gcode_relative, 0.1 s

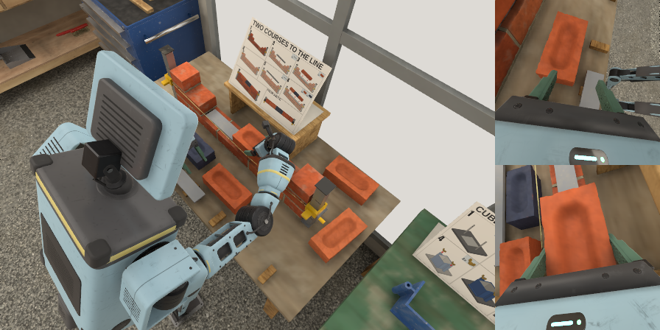R 654 37 140, 1 67 -75, 100 -1 0, 102. L 403 135 136, 5 -71 -71, -100 -7 0, 74. Base. Camera 130 -490 1191, 35 39 -85, 74 -67 0

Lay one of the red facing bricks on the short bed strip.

T1 G91 G1 X-0.2 Y0.4 Z-4.3 A0.0 B0.0 C0.0 S89.0
